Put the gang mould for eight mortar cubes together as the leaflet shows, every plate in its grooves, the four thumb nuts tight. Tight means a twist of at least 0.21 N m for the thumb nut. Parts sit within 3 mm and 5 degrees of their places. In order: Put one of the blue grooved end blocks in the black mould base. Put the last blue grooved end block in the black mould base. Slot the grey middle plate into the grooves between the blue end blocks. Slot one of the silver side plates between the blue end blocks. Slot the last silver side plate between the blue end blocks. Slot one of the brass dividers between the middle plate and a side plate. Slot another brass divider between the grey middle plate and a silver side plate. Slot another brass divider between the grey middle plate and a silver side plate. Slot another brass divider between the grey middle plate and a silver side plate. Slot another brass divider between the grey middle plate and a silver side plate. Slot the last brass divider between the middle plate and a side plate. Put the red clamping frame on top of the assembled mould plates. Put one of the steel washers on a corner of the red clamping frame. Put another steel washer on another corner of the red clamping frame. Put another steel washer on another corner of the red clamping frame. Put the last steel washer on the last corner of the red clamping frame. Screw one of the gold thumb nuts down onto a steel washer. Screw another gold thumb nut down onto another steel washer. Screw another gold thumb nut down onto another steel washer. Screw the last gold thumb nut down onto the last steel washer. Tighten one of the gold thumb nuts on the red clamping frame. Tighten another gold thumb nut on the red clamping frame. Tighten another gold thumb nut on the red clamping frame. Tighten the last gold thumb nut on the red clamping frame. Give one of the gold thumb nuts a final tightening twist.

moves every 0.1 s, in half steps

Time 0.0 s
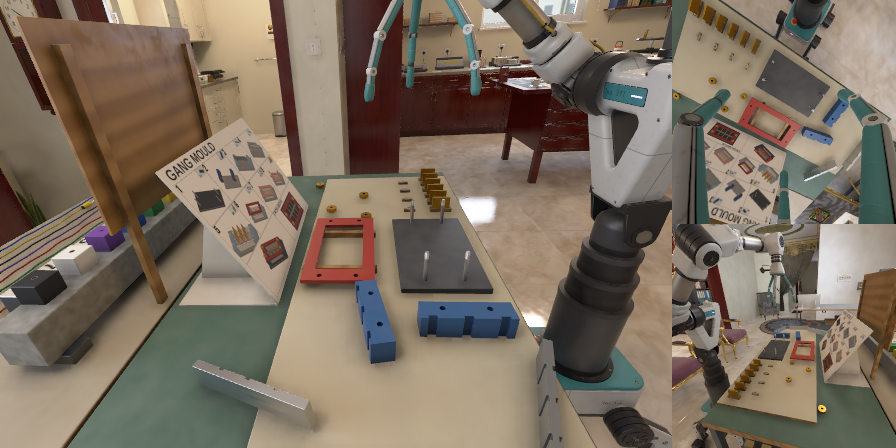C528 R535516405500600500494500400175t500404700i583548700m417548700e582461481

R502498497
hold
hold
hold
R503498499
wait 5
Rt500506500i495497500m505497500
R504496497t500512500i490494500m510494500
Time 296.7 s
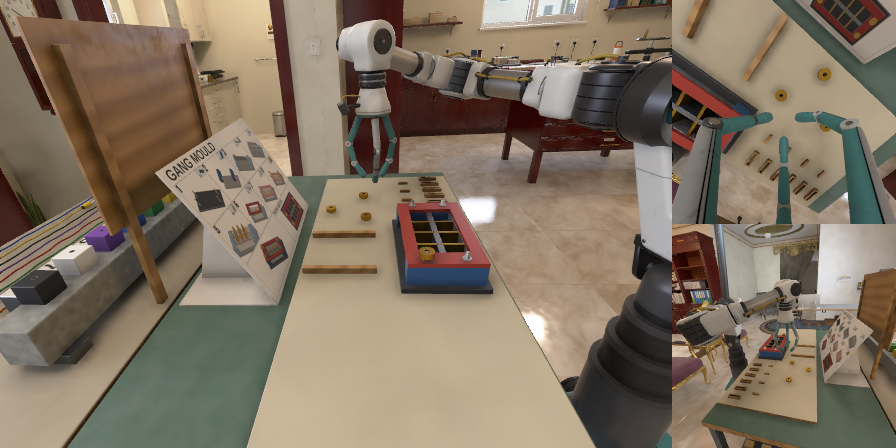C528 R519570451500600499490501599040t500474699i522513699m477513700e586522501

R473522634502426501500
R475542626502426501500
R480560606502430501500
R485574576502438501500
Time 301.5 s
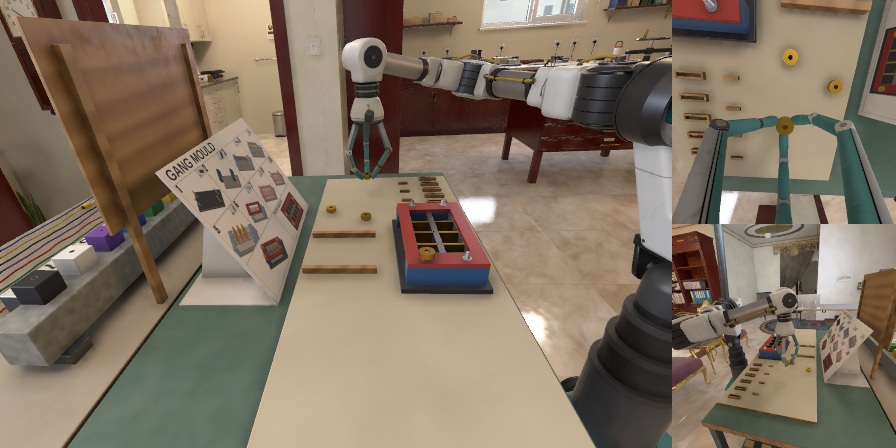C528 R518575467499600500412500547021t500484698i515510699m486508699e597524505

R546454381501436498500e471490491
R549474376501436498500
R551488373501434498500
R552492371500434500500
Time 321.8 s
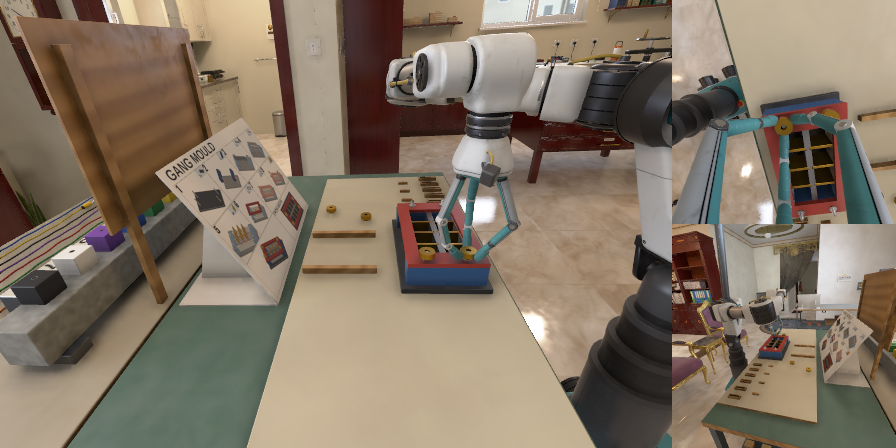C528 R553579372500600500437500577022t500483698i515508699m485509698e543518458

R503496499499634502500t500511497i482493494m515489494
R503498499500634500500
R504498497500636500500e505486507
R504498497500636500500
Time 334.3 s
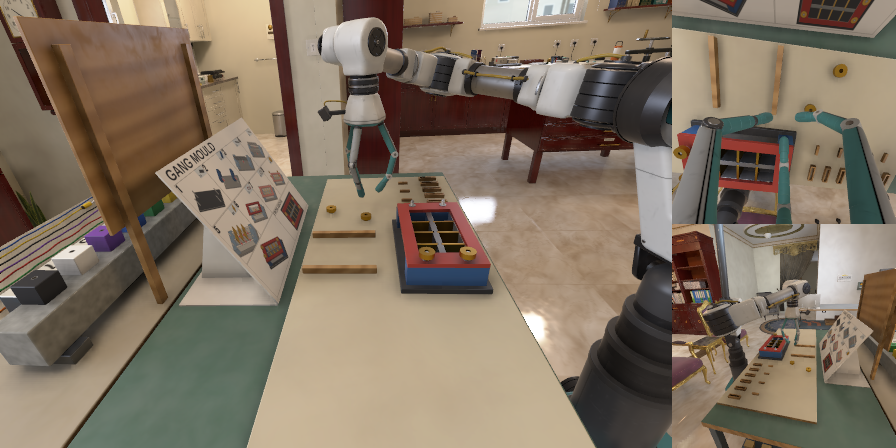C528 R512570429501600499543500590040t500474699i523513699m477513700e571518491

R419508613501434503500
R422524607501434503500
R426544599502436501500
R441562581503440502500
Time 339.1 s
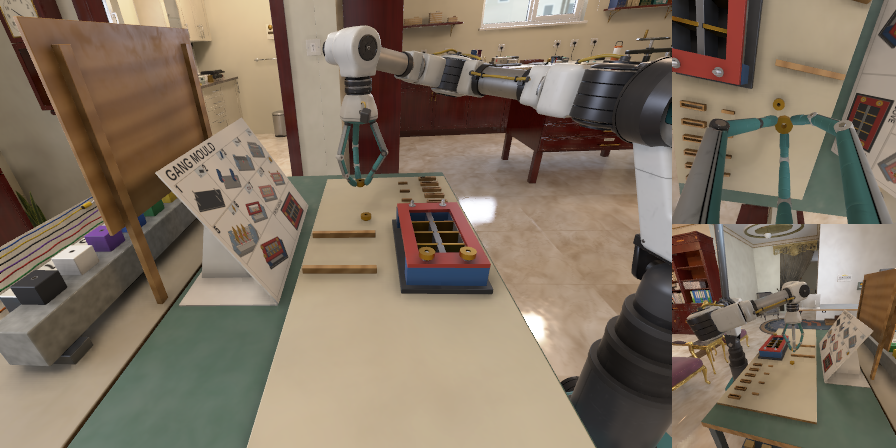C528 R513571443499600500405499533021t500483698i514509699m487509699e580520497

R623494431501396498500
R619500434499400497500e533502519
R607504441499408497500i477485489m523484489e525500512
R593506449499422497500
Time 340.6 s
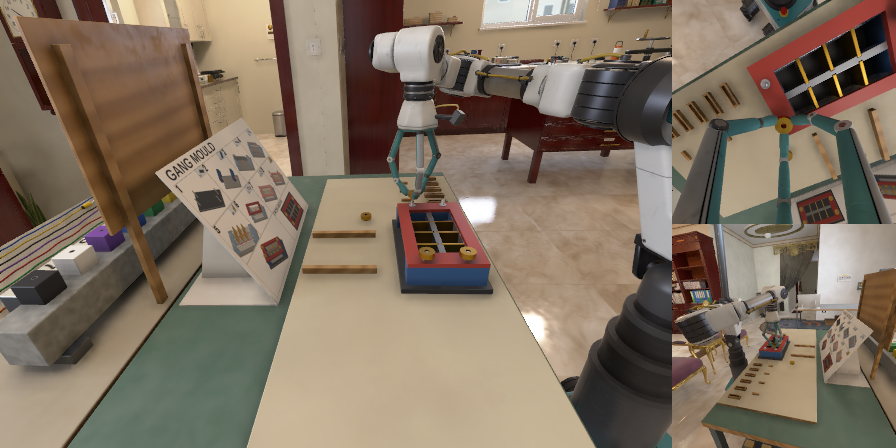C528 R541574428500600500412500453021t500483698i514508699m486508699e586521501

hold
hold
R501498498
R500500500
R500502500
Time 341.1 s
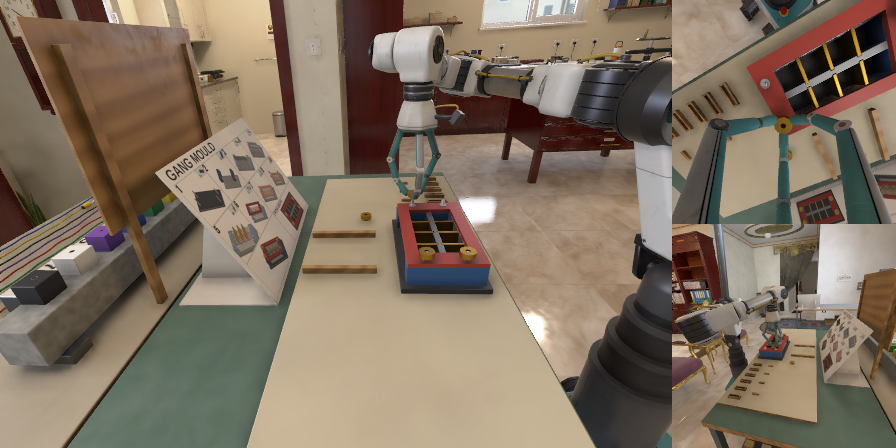C528 R540574428500600500412500453021t500482698i514508698m486507699e586521501

R500502500
R501504498
R501504498
R502506497
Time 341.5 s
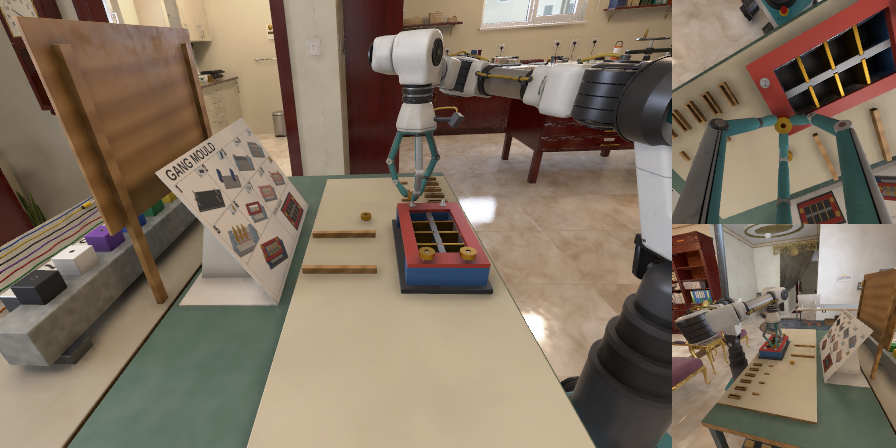C528 R540576428500600500412500453021t500482698i514508698m486507699e587521501

R502508497
R502508497
R503508499
R503494499
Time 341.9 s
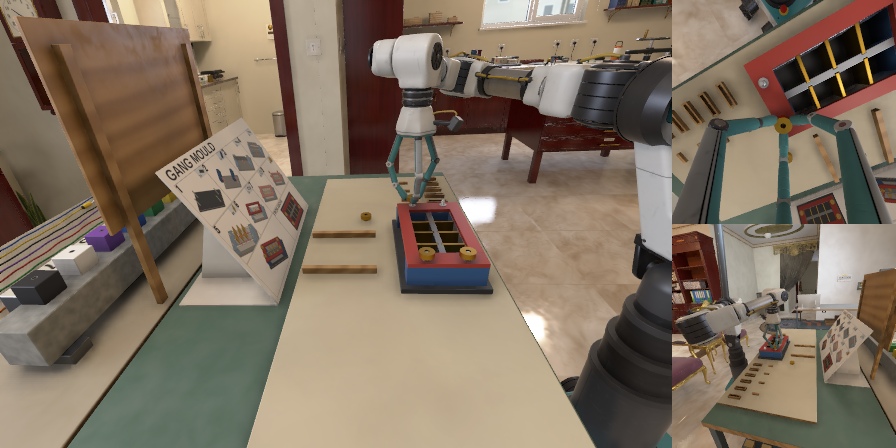C528 R540577428500600500412500453021t500482698i514508698m486507699e587521501

hold
hold
hold
hold
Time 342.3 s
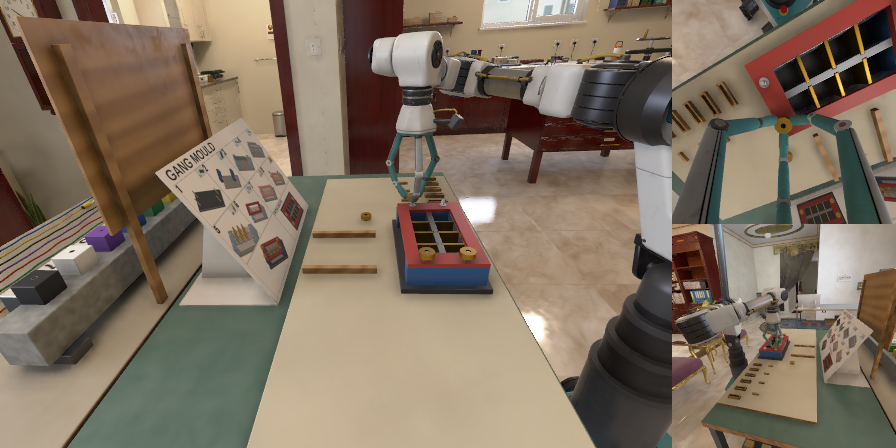C528 R540576428500600500412500453021t500482698i514508698m486507699e587521501

Ri479484490m523483489
hold
hold
hold
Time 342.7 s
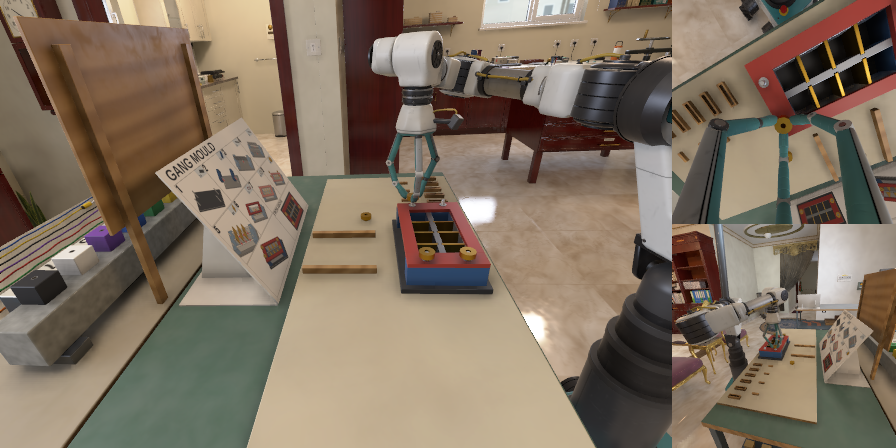C528 R540576428500600500412500453021t500482698i514508698m486507699e587521501

R505498498501500503500
R505498496
hold
hold
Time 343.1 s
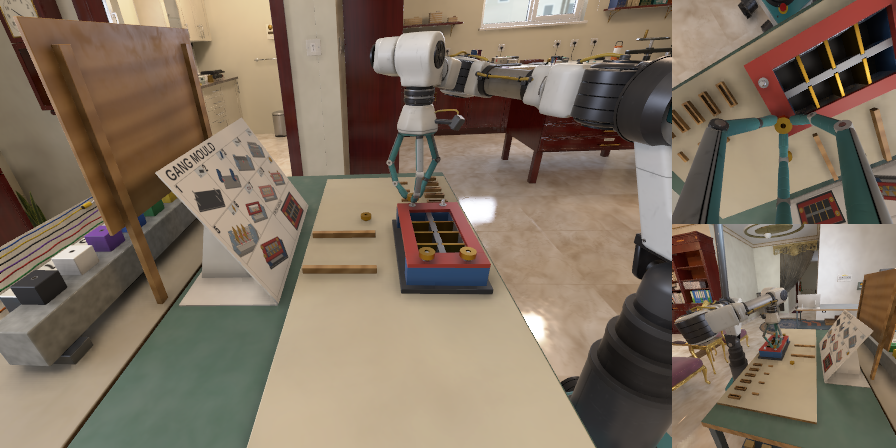C528 R540576428499600500412499453021t500482698i514508698m486507699e587521501

R505498498
R504496497
R502496497
hold
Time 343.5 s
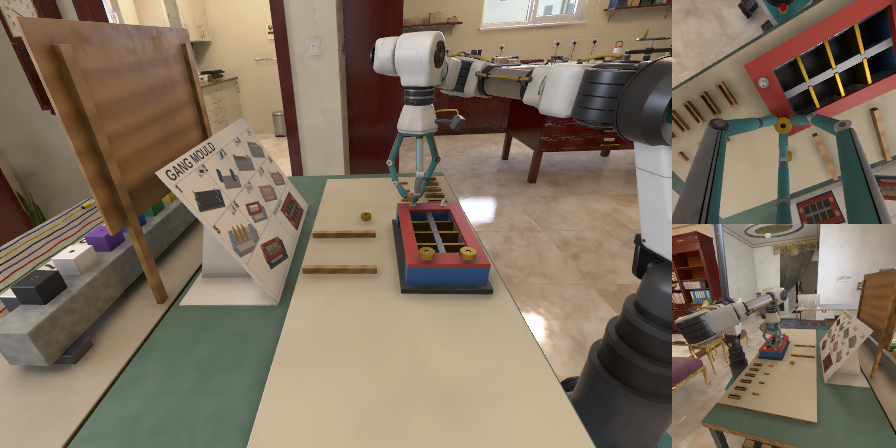C528 R540576428499600500412499453021t500482698i514508698m486507699e587521501

R504498497
R503498499
hold
R501500498
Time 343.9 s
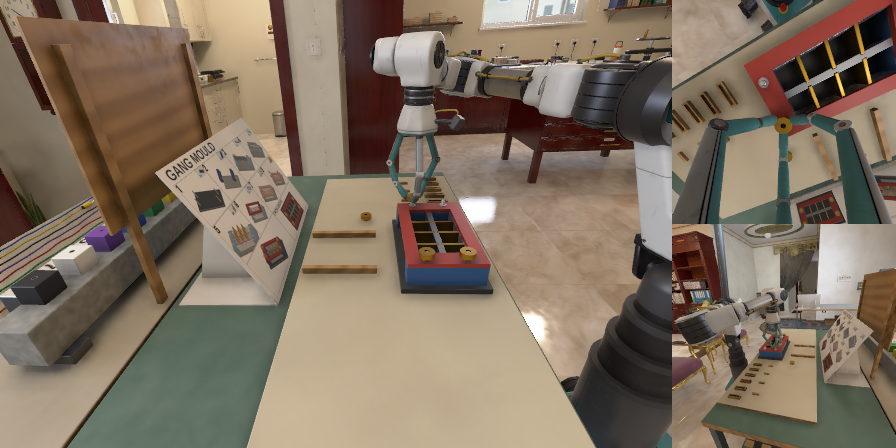C528 R540576428499600500412499453021t500482698i514508698m486507699e587521501

R504504497
R504506497
R504506497
Ri480483490m522483489
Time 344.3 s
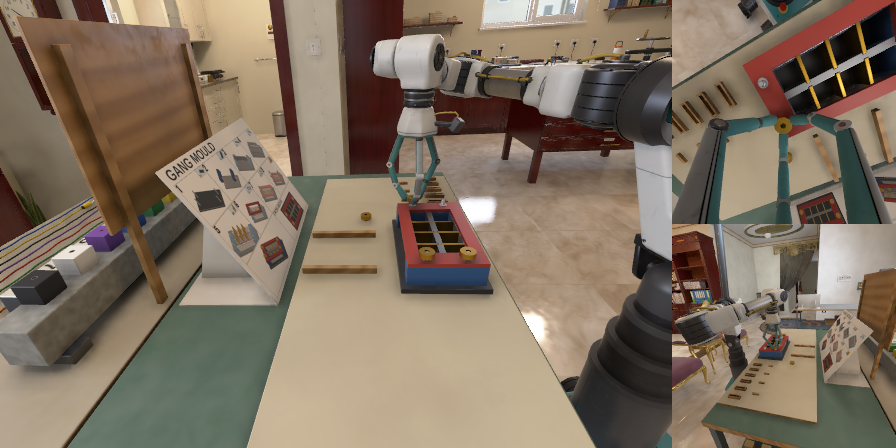C528 R540577428499600500412499453021t500482698i514508698m486507699e587521501

hold
hold
R504496497500506500500
R504496497500544500500
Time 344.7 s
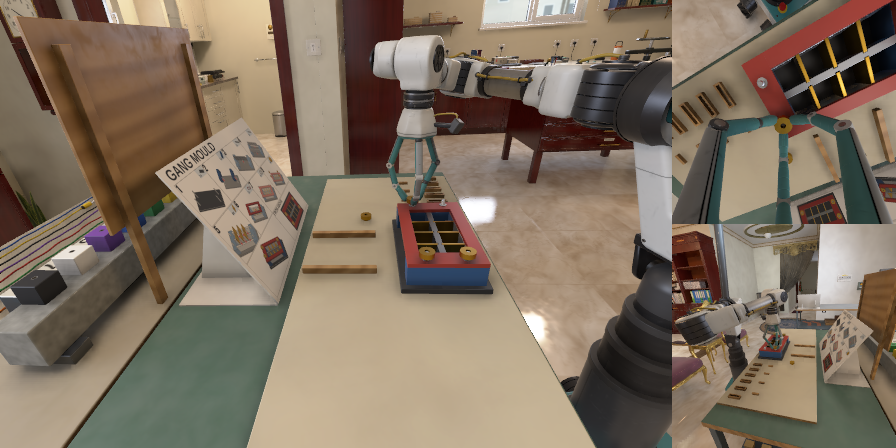C528 R540578428499600500411499455021t500482698i515507698m486507699e587522501

R504496497498586499500
R504496497498620499500
R504496497498634499500
R505496496500638500500e505496503
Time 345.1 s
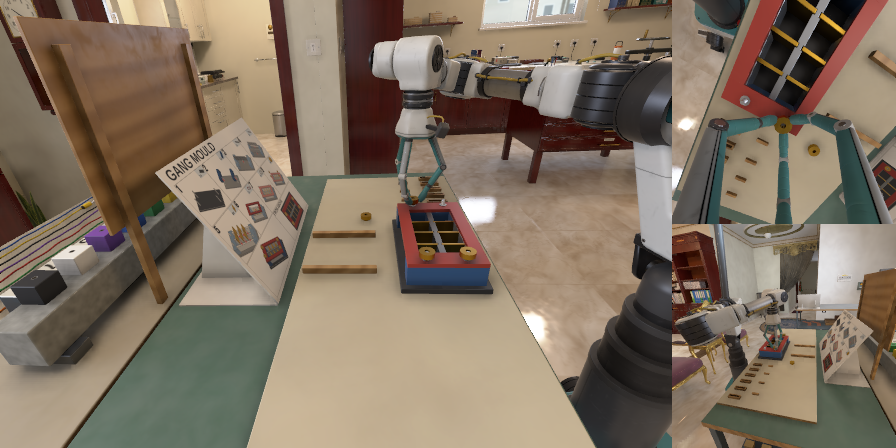C528 R540578428500600500402500519021t500482698i515507698m486507699e587522501

R505496496500638500500
R505496496499638502500
R505496496499638502500
R503496495499638502500
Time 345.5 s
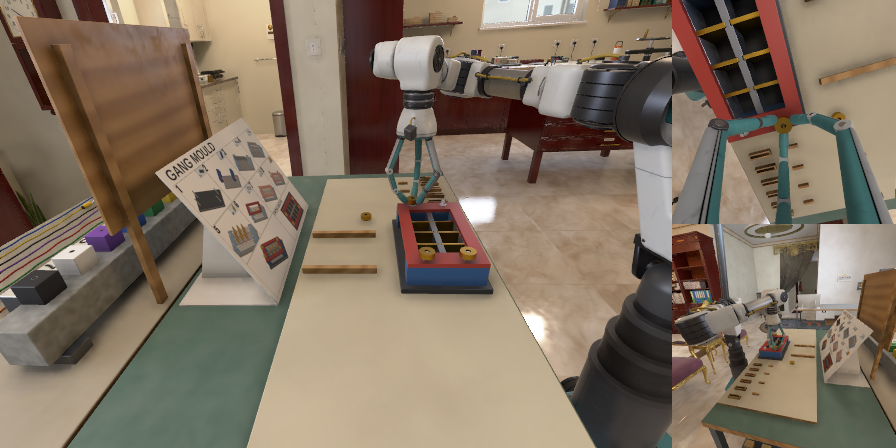C528 R540578428499600500437499578021t500482698i515507698m486508699e587521501

R503496495497640501500
R501496494497640501500e506496501
R501496494499640502500
R501496494500638500500
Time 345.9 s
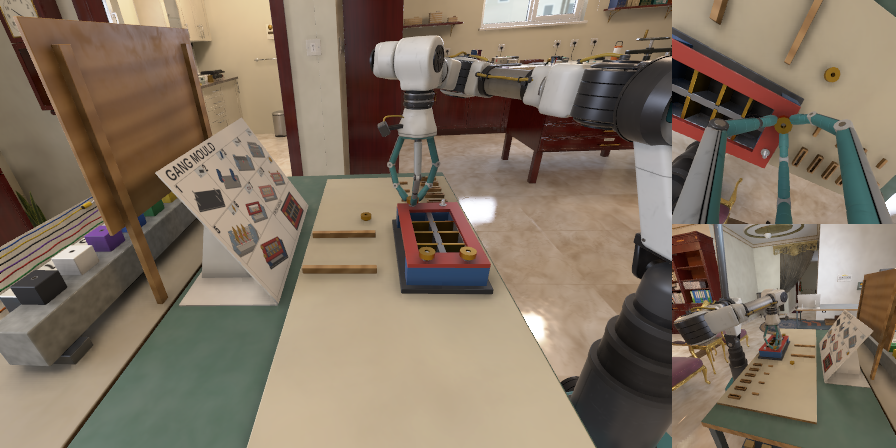C528 R541578428500600500522500598021t500482698i515507698m486508699e587521501

R500496496499638502500
R500496496499638502500
R500496496499640502500e510494506
R499496497499640502500
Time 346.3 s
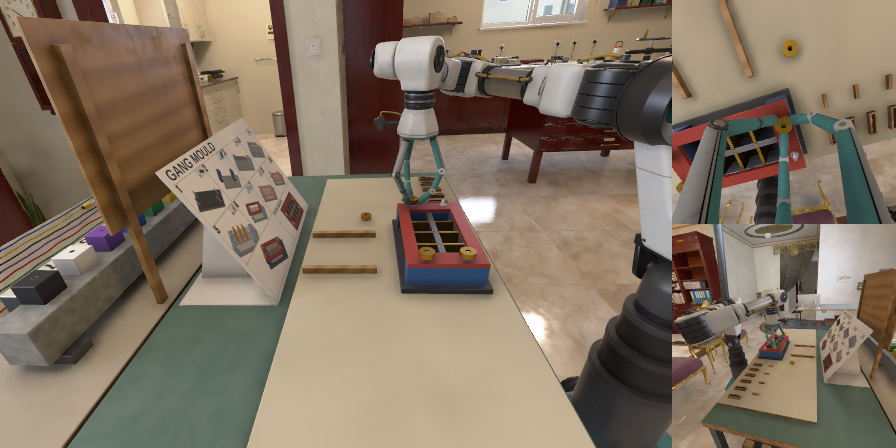C528 R541578428500600500579500561021t500482698i515507698m486508699e587521501

R497496496499640502500i478485490m521481489
R499496497499640502500
R499496497499638502500
R498496499499638502500
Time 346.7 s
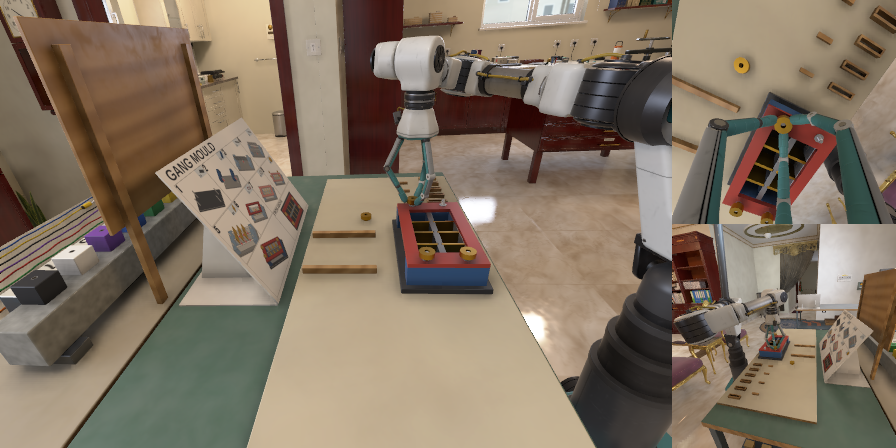C528 R541578428500600500597500476021t500482698i515507698m486507699e587521501

R498496499499638502500
R498496499500640500500e505496503
R500496500500640500500
R500496500500640500500
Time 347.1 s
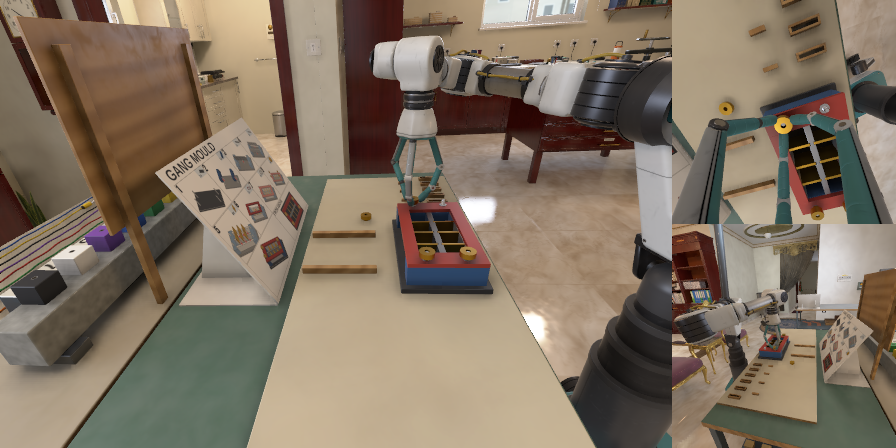C528 R540578428500600500550500413021t500482698i515508698m486507699e587520501

R500496500499640502500
R502496501499640502500
R502496501499632502500
R503496499500594500500
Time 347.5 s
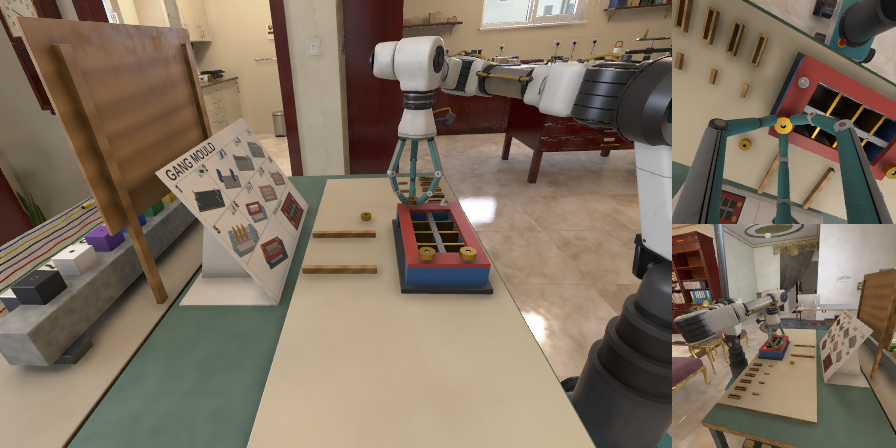C528 R540578428499600500475500403021t500482698i515508698m486507699e588521501

R503496499500552500500
hold
hold
hold
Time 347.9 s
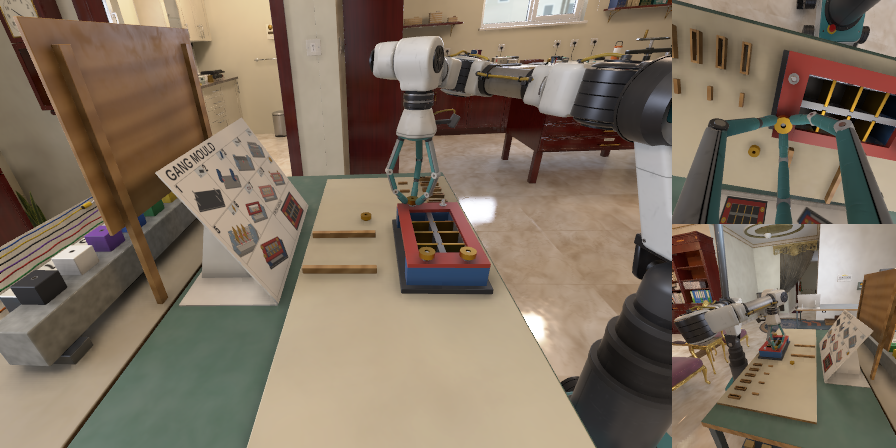C528 R540578428499600500461500408021t500482698i515508698m486507699e587521501

hold
Rt500510497i489492496m511490495
R503498499500494500500t500501500i500500501m500500501
R503498499500456500500t500499500i501500500m499500500e509498505
R503498499500414500500t500498500i501500500m499500500
R503498499502382501500t500498500i502500499m499501499
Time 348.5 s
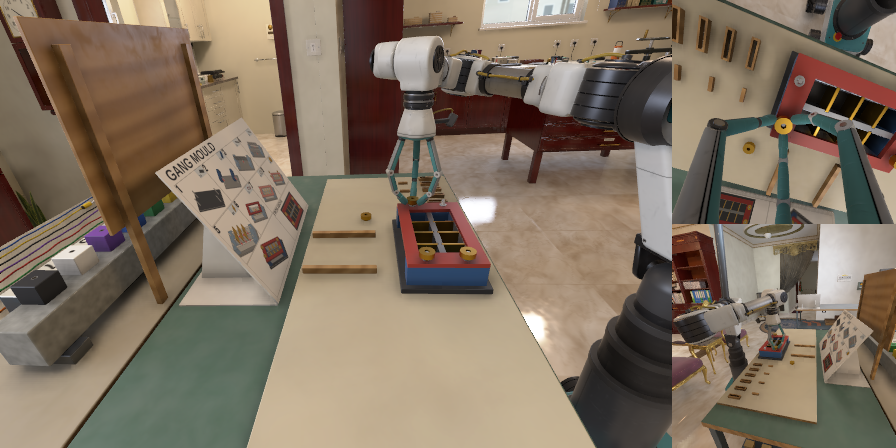C528 R540578428499600500481500402026t500480699i517510699m484508700e588520502

R503498499502370501500t500498499i502500499m499501499
R503498499502366501500t500497500i503501500m497502500
R502496497503364499500t500499500i502501500e502496501
R502496497503364499500i502501500
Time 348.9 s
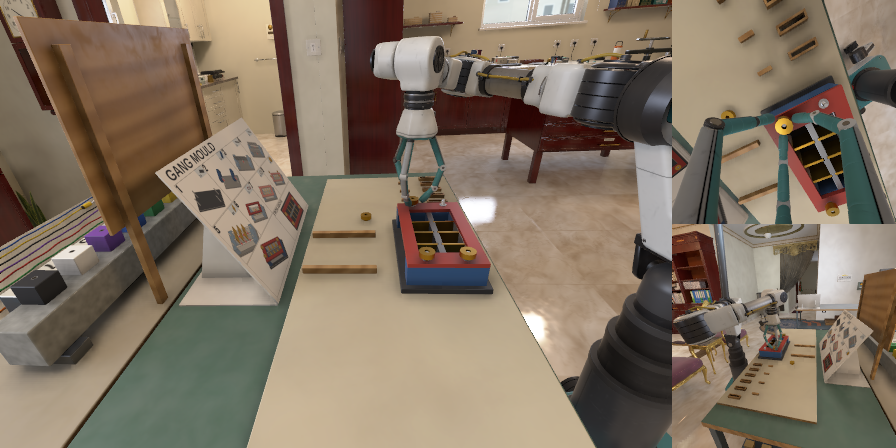C528 R540578428499600500555500416031t500477698i519510699m481510699e588521502

R502496497502362501500t500499500i502502500m497502500
R502498497500364500500t500498501m498502500
R503498499500364500500i501501501
R501498498500364500500i501501501
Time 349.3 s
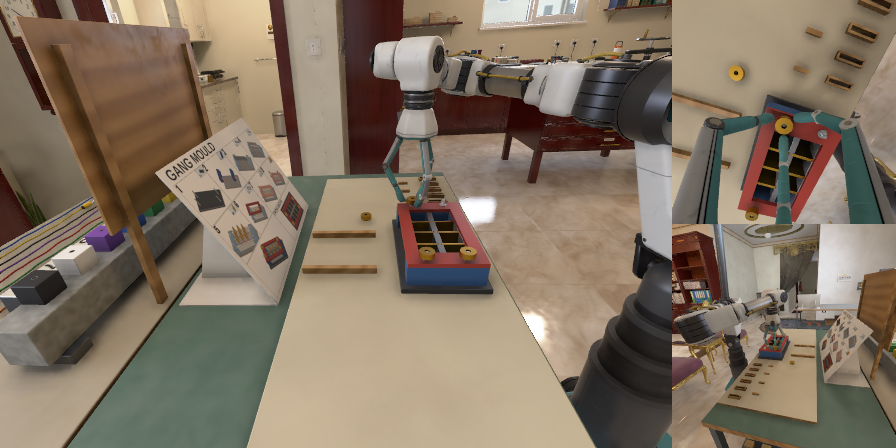C528 R540578428499600500596500471036t500476699i521512699m479512699e587521501

R501498498502364501500
R501496498502364501500e505498503
R504498497502364501500
R504498497500364500500t500499500
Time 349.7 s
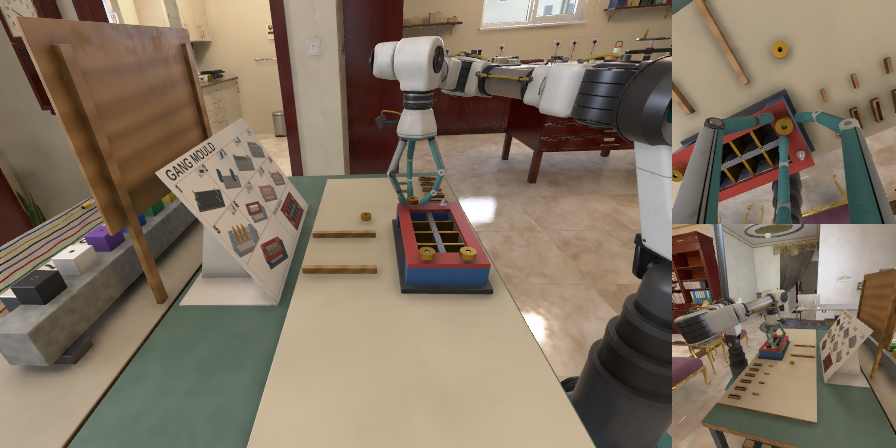C528 R540578428499600500583500556037t500476699i522512700m479512699e587521501

R504498497500364500500
R503496499500364500500
R501498498502364501500
R501496498502364501500e507500504
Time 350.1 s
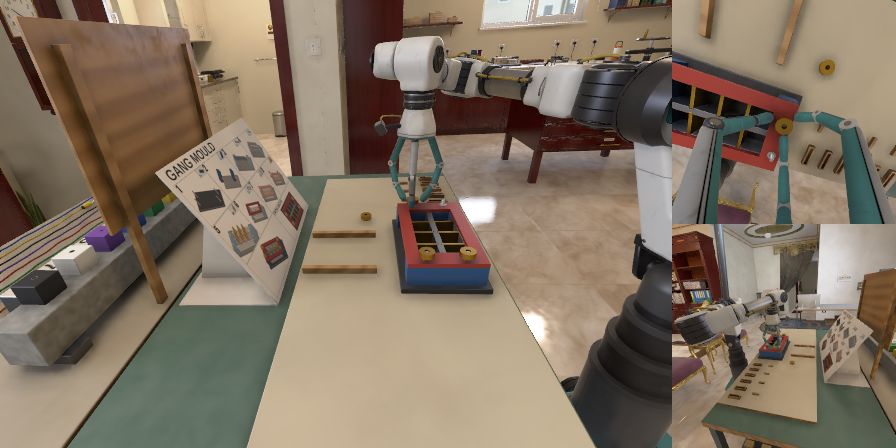C528 R540578428499600500518500598037t500475699i522512700m479512699e587522501

R502498497502364501500
R504498497503364499500
R504498497503362499500
R503498499501362498500
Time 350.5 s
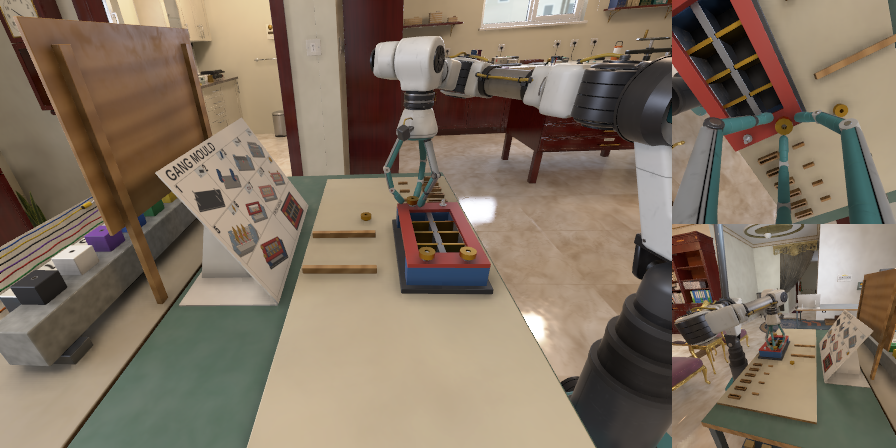C528 R540578428499600500451499587037t500475699i522512700m479512699e587522501

R501498498500364500500e510500506
R501496498500364500500
R501496498500364500500
R504498497503364499500
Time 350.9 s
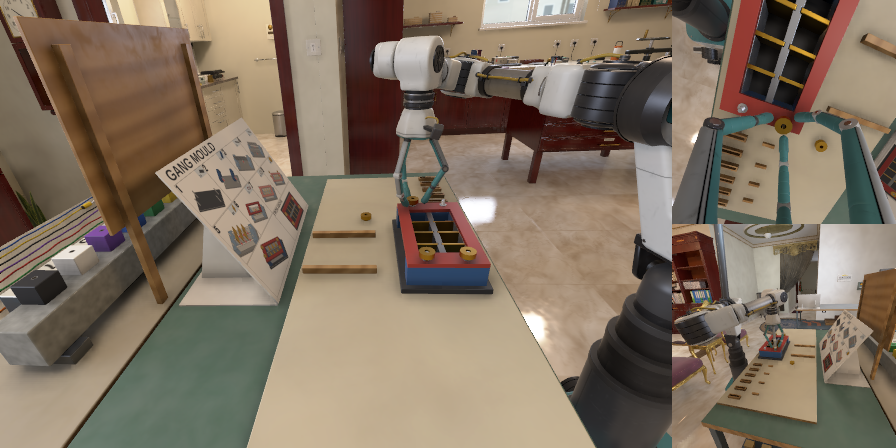C528 R540578428499600500401499516037t500475699i522512700m479512699e587522501

R504498497503372499500
R504498497502408501500
R501496498500450500500
hold
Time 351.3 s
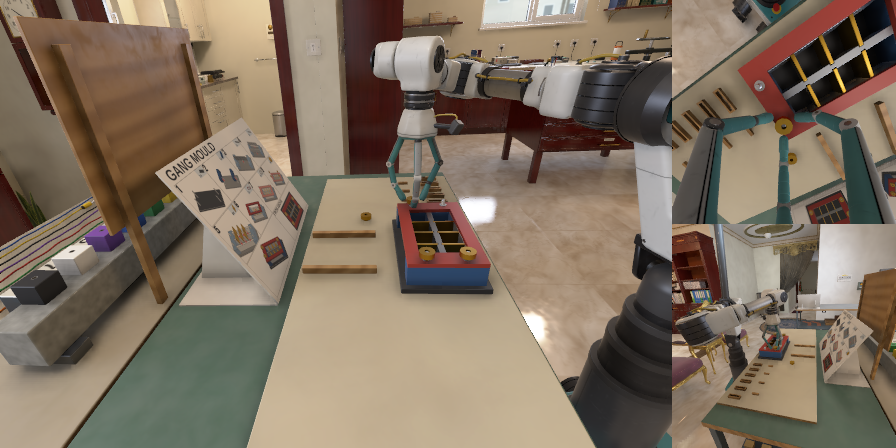C528 R540578428499600500409499459037t500475699i522512700m479512699e587522501

hold
hold
R504498497
hold
hold
R504498497
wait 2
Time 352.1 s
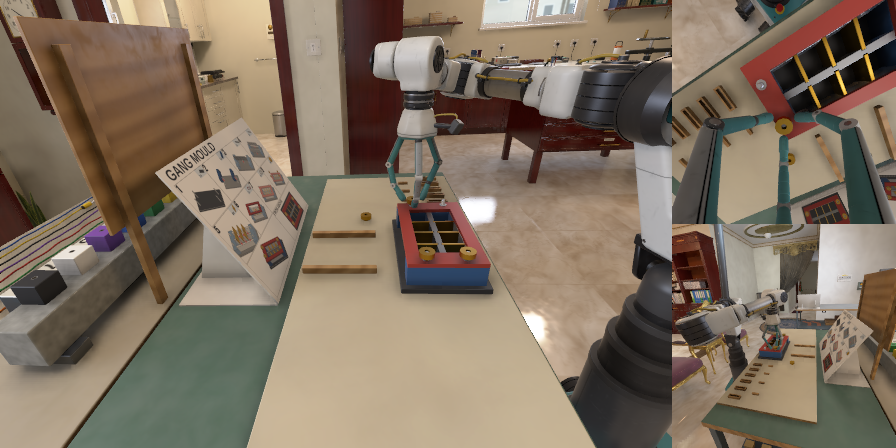C528 R540578428500600500410500457037t500475699i522512700m479512699e587522501

R501500498t500505500i495497500m505498500
R501502498500508500500t500511500i490494500m510495500
R501502498500544500500t500503500i498499500m501500500e509496505
R501500498500586500500t500505498i493496497m507496497
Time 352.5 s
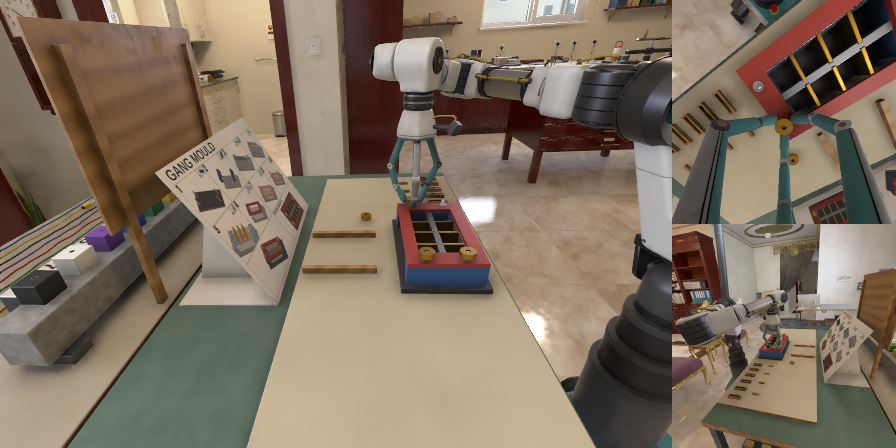C528 R540579428500600500405500469026t500481700i517509700m483510700e587522501

R501498498500618500500t500512495i484491493m516490493
R502498497499632502500t500520493i475486489m525484489
R502496497499634502500
R502496497499636502500
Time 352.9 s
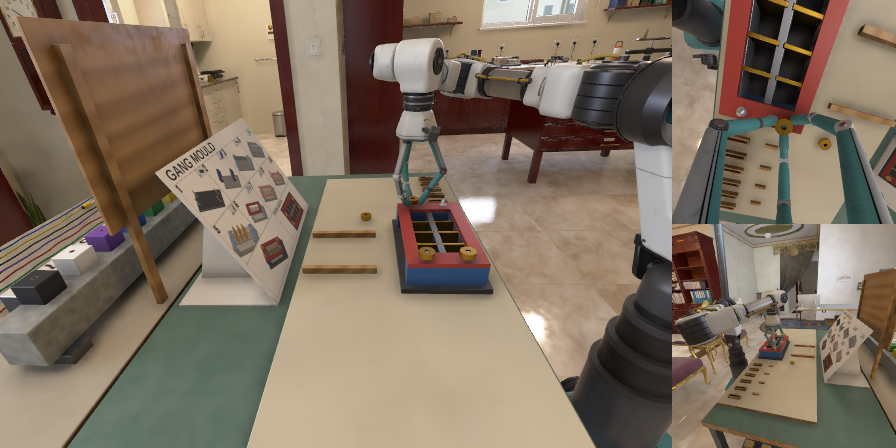C528 R540579428500600500406500533021t500483698i515508698m485508698e587522501

R502496497499636502500m524487490e509498505
R502496497500636500500
R502496497500636500500
R501496498500636500500
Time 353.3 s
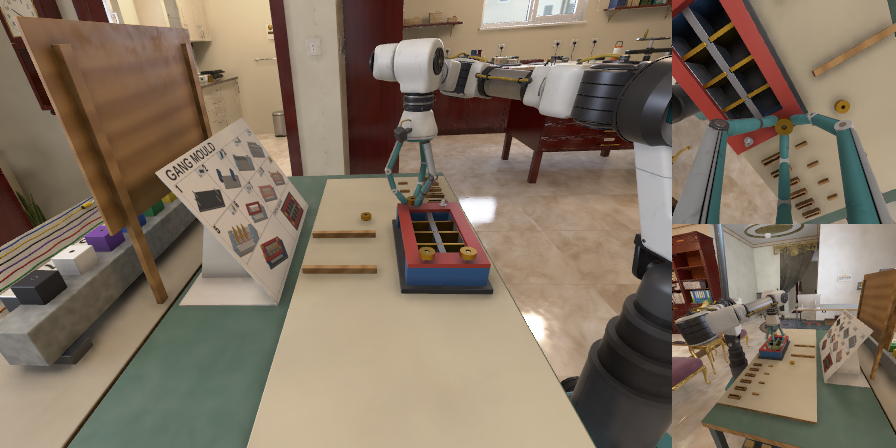C528 R540579428500600500466500594021t500483698i515508698m486509698e587522501

R501496498499638502500e508496502
R501496498499638502500
R501496498499636502500
R501496498499636502500
